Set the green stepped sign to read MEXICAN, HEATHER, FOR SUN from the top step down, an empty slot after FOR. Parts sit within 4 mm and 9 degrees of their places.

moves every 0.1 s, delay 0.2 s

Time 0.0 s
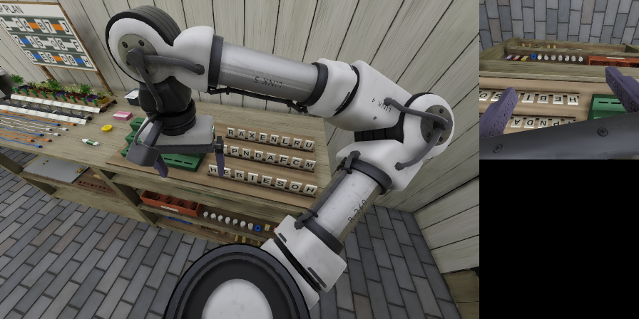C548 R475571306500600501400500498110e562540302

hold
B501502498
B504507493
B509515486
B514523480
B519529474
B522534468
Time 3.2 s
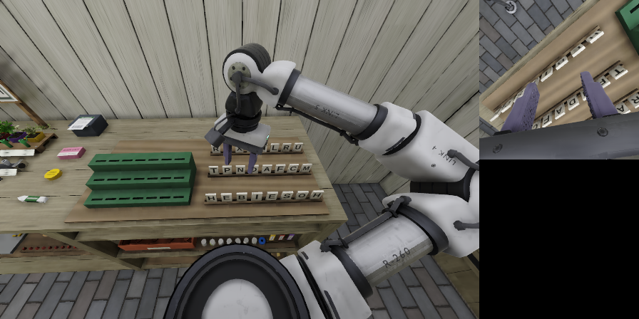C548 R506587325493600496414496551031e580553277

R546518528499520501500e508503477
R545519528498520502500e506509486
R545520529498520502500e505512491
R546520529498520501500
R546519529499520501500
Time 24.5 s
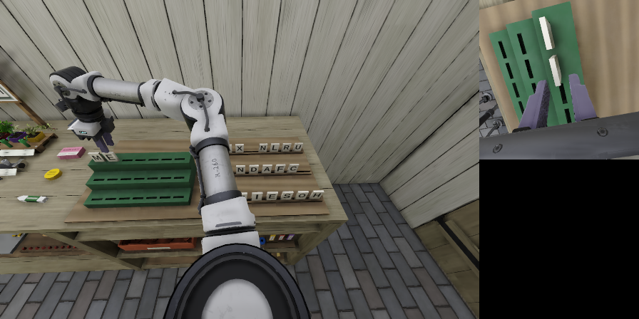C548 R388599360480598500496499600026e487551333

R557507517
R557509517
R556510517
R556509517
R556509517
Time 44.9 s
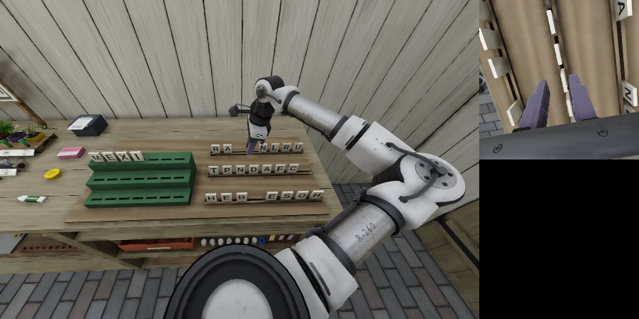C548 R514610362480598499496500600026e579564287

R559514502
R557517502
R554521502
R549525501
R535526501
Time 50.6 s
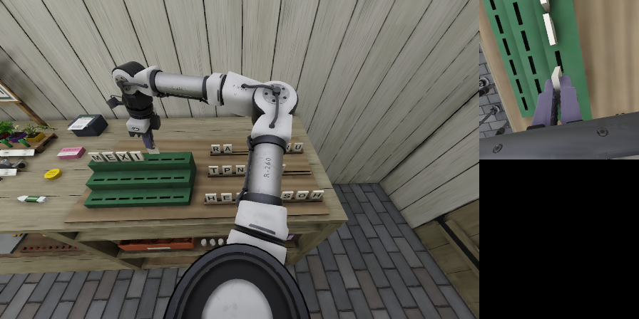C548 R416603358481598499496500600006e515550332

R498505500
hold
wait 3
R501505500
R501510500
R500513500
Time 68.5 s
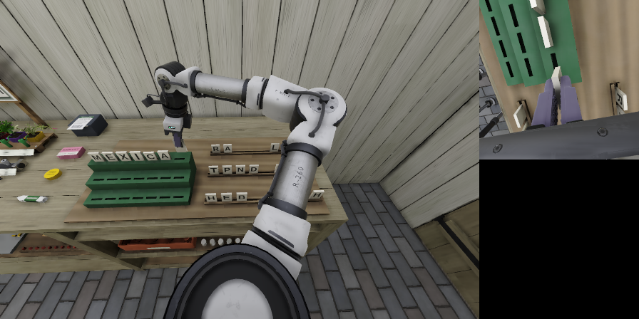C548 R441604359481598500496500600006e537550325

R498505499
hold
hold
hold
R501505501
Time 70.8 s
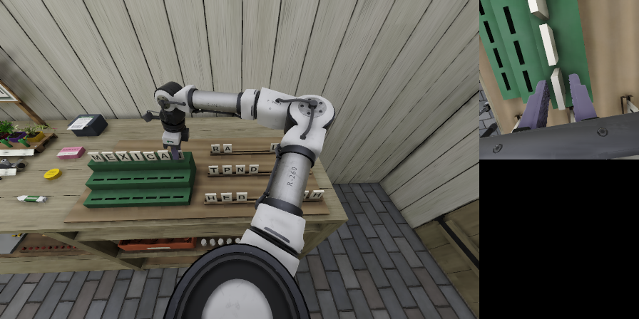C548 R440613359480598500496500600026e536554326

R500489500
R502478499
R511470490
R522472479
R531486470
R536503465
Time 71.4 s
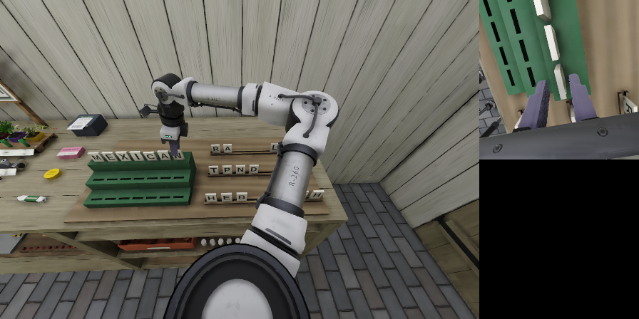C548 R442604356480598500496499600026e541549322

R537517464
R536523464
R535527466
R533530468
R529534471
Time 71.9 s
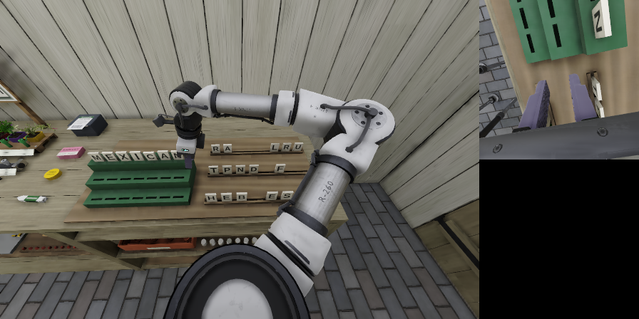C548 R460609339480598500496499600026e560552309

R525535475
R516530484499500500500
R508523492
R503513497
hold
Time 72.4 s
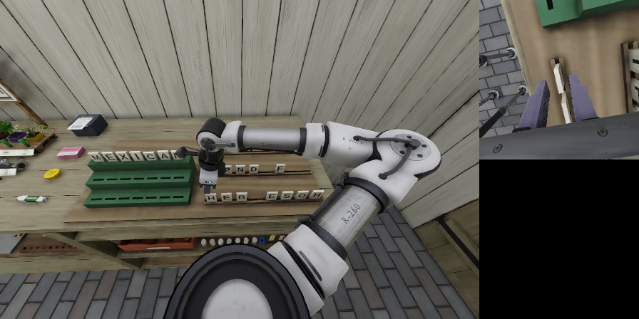C548 R472624328480598500497500600026e570559300

R500500500
hold
hold
R499512501
R498523501
R499526501
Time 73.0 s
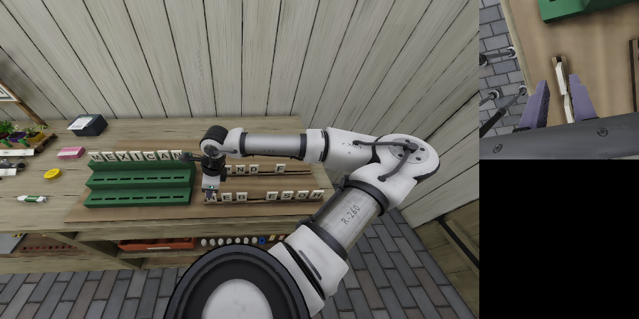C548 R473627328480598499496500600026e570560300

R500519500
R500510500
hold
hold
R500500500500500500474
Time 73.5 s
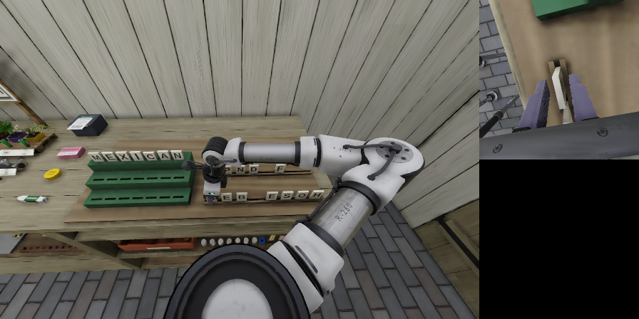C548 R472636328480598499496500600026e569563302

hold
hold
hold
hold
hold
hold
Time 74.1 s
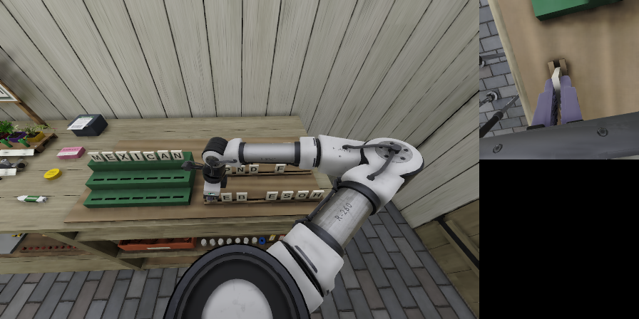C548 R472636328480598499497500600006e569563302

hold
R500488500
R498475500
R489464501
R477461503
R463466506
R453474507
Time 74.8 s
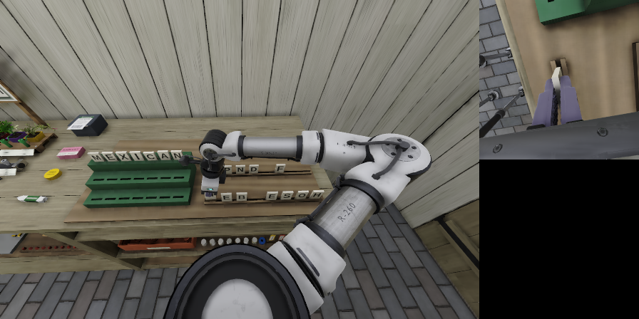C548 R469626328480598500497500600006e566557304

R447482507
R445486507
R444488507500500500500
R444490507
R444492507501500500500
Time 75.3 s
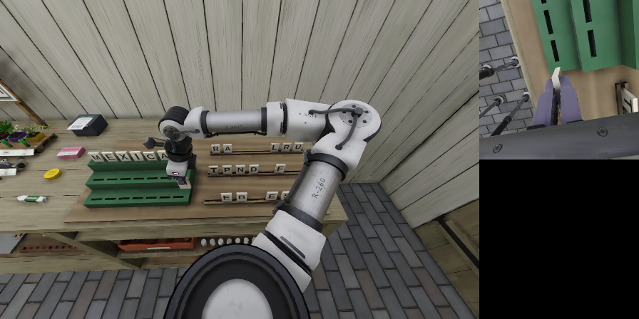C548 R442614332481598499496501600006e544550321

R444493507
R444493508
R444494508
R444494508
R444494507
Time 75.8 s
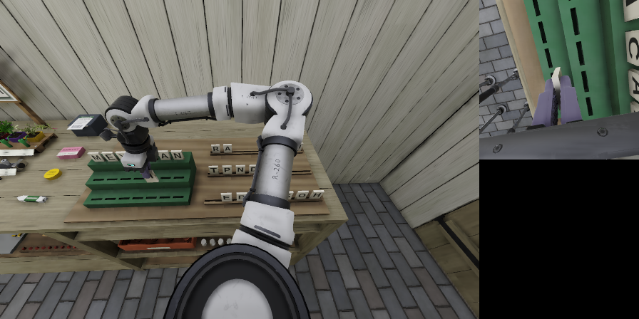C548 R414610335481598499496500600006e516548331

R444494508
R444495508
R444497508
R444501508
R447509508
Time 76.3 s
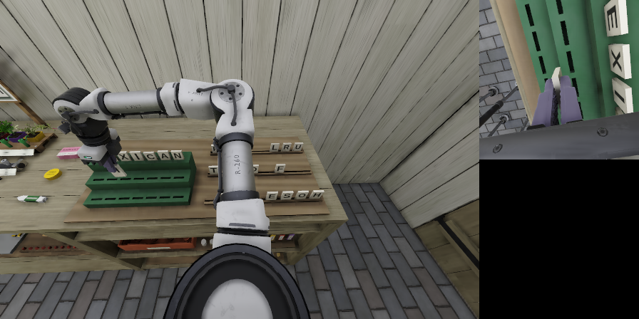C548 R388607338481598499496501600006e488550333

R453517507
R468521506
R483520504
R494513503
hold
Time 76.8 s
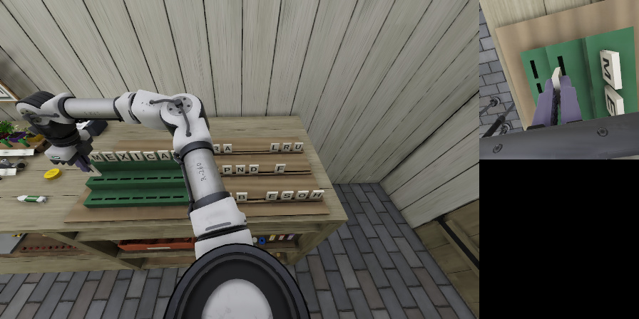C548 R366613341481598499496501600006e467557330

R500501500
hold
hold
R500504501
R499508501
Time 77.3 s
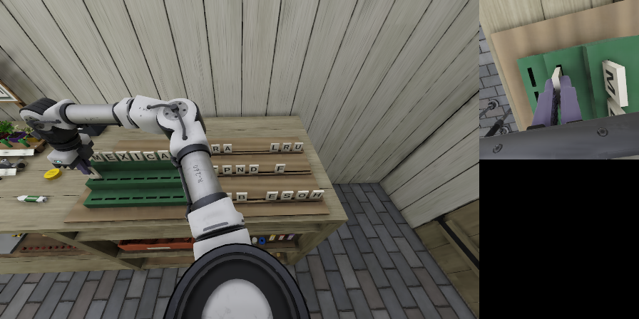C548 R365616341480598499496500600006e467558330

R499512500
R500512500
R500512500
R500511500
R500507500
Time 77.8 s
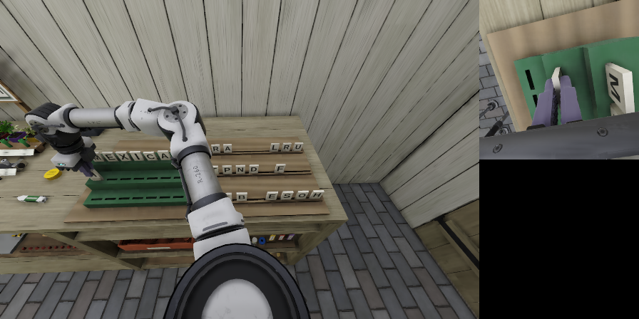C548 R365620341480598499496500600006e467560330

hold
hold
R500501500500500500520
hold
hold
hold
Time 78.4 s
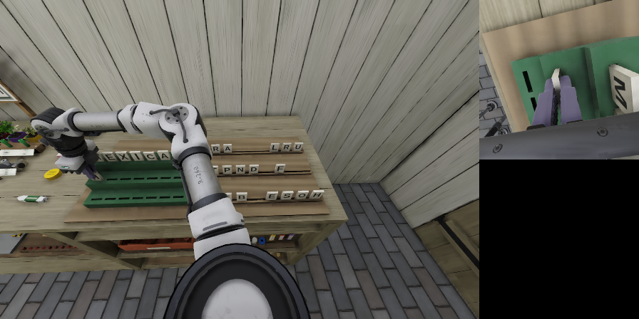C548 R365623341480598499496500600006e467561331

R500500500
hold
hold
hold
R500488500
R503475500
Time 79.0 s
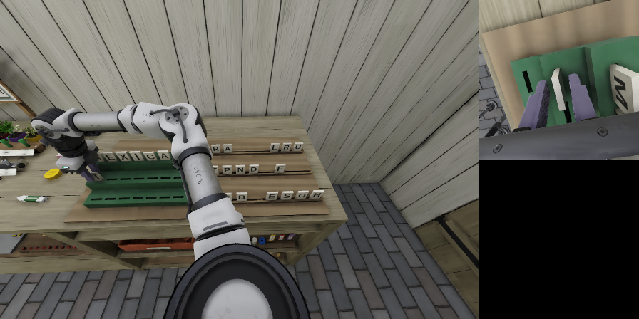C548 R365623341480598499496500600026e467561331

R515465498
R531466497
R545474496
R553485495
R557496493
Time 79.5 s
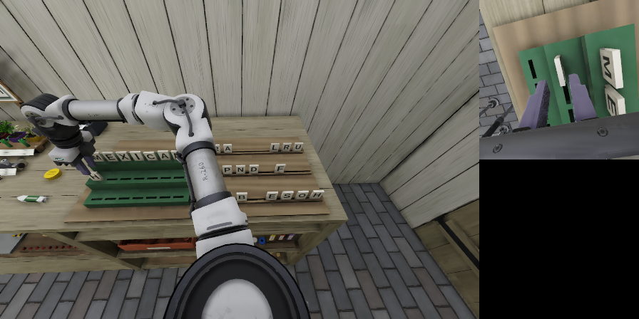C548 R375609340480598500496500600026e478553332

R558501493
R558504493
R558504494
R558504494
R558504494
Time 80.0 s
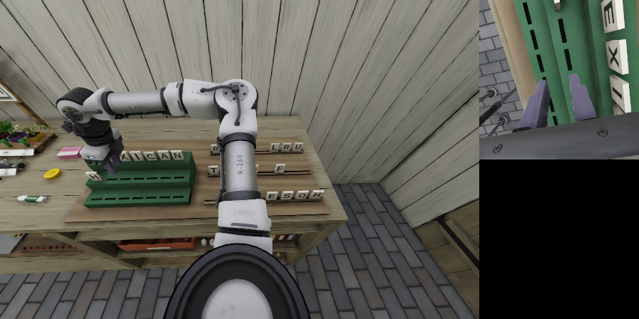C548 R401608337480598500496499600026e507548333

R558504493
R558504493
R558504493
R557505494
R557506494
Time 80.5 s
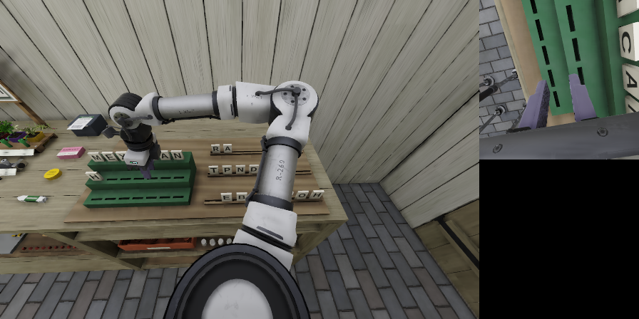C548 R433610334480598500496499600026e535548325

R557506494
R557508493
R556509493
R555512494
R554514494
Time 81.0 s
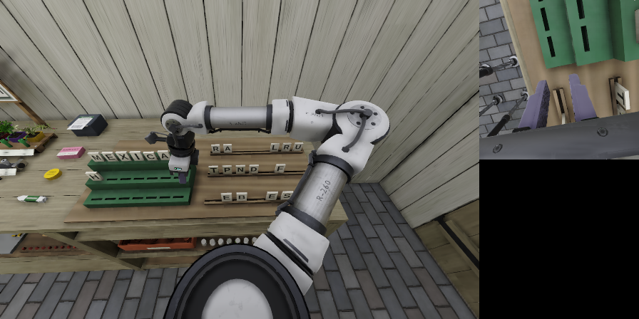C548 R458613331480598500496499600026e561553308

R551519494
R545523495
R531524496
R517521498500500500500
R506513499
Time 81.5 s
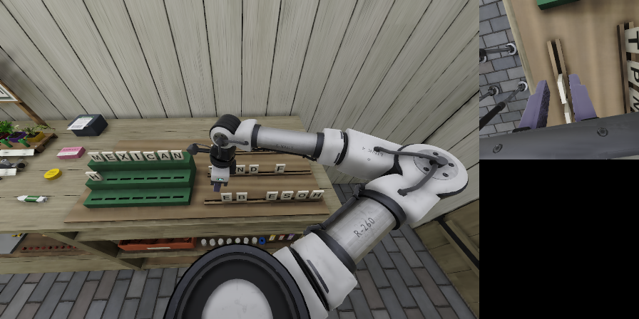C548 R484622329480598500496500600026e578561288

R502505500
hold
hold
R500512500
R500523500
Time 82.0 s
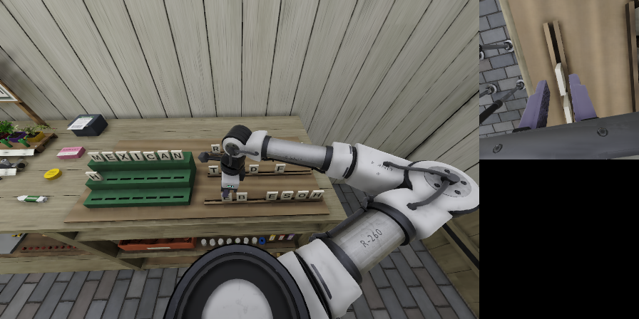C548 R487627328480598500496500600026e579563287

R500526500
R500519500
R500511500
hold
hold
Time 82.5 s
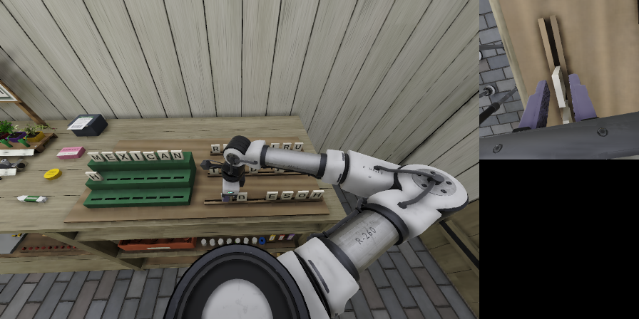C548 R487637328480598500496500600026e579567288

R500500500500500500474
hold
hold
hold
hold
hold
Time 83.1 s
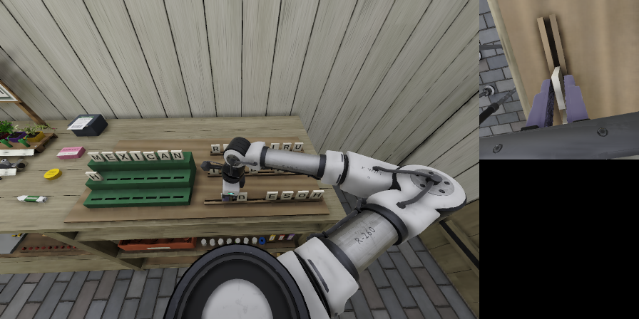C548 R487637329480598500496500600006e579568288

hold
hold
R500487500
R498475500
R488463502
R476461503
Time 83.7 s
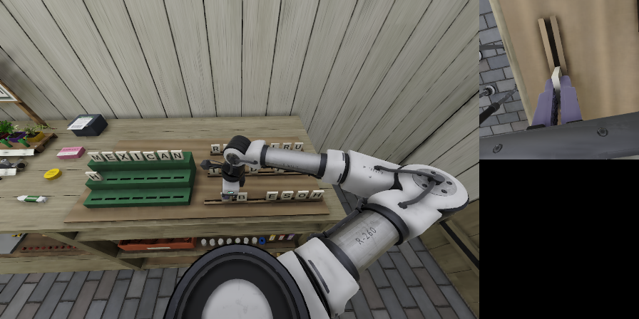C548 R488634327480598500497499600006e580567286

R462466505
R452474506
R446481507
R444486508
R444489508500500500500
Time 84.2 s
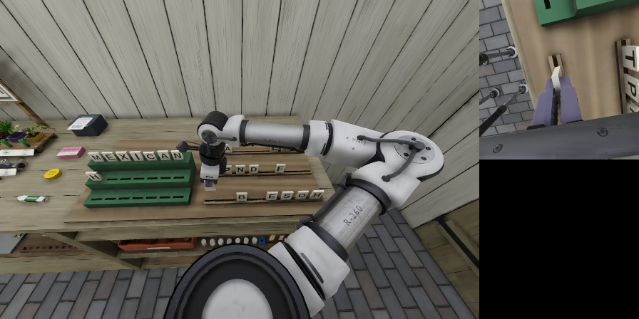C548 R467616331481598499496500600006e565555304

R444490508
R444491507
R443492507
R443493507
R443494507
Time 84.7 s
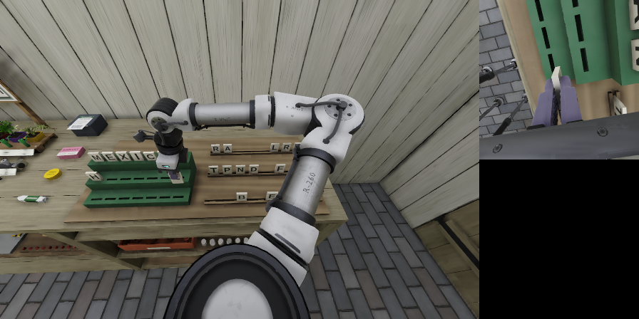C548 R436611335481598499496500600006e540550323

R443495507
R443495508
R443494508
R443494508
R443496508
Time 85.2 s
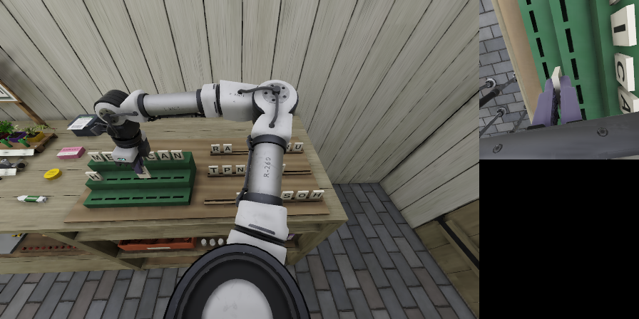C548 R410608338481598499496501600006e512549332

R444500508501500500500
R446508507
R452516507
R467521506
R483521504
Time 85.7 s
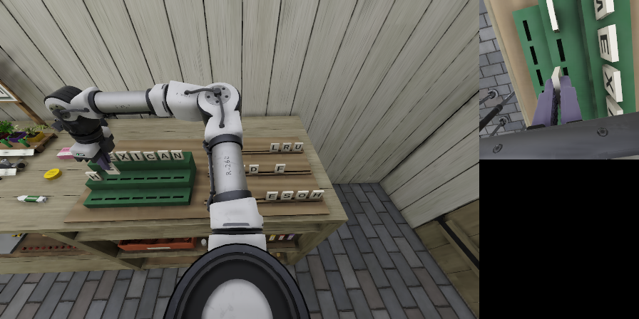C548 R380611341481598499496500600006e484552333

R495514502
hold
hold
hold
hold
hold
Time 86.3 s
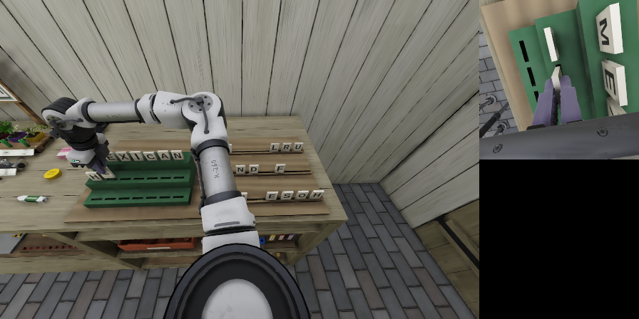C548 R378616342480598499496500600006e480556333

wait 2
R500505500
R500510500
R500512500
R500512500
R500511500
R500512500
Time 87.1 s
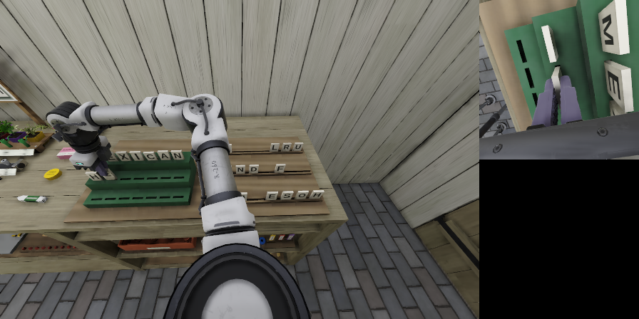C548 R378620342480598499496500600006e480558334

hold
R500503500
hold
hold
R500501500500500500520
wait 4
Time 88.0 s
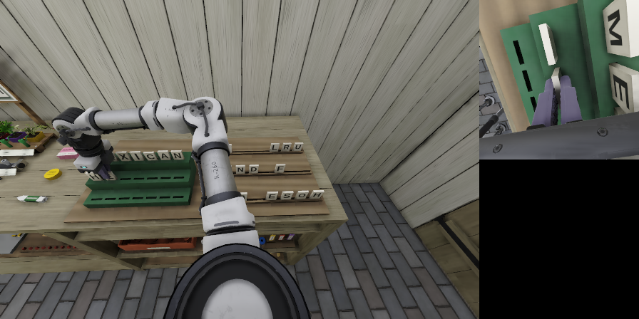C548 R378623342480598499496500600006e480559334

hold
hold
hold
hold
hold
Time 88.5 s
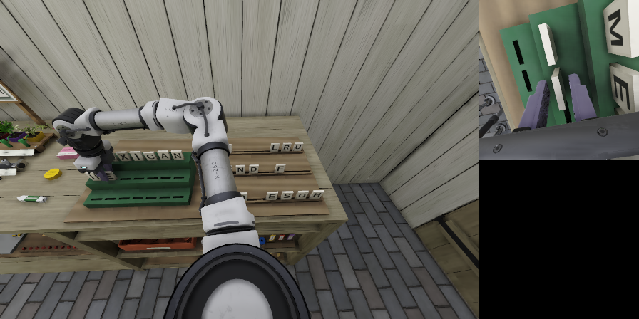C548 R378623342480598499496500600026e480559334

R500488500
R502475501
R513464507
R525463514
R538469521
R544477524
R548485526
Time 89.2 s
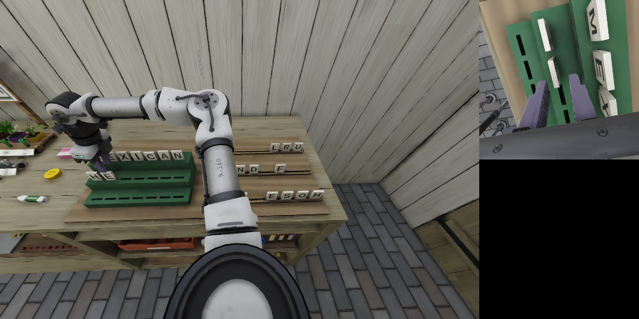C548 R387608346480598500496500600026e488552334

R549489526
R550492527
R550494527
R550497527
R550500527
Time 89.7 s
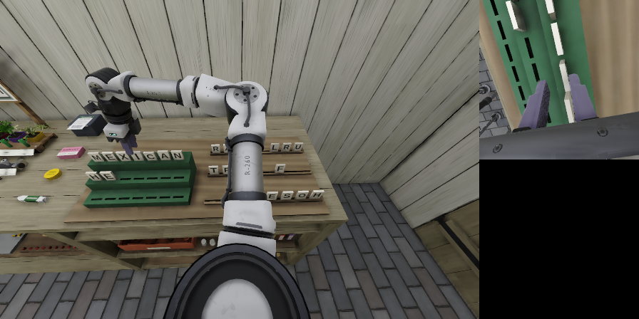C548 R409602358480598500496500600026e510550333

R551503526
R551507524
R551510522
R551511521
R552512521
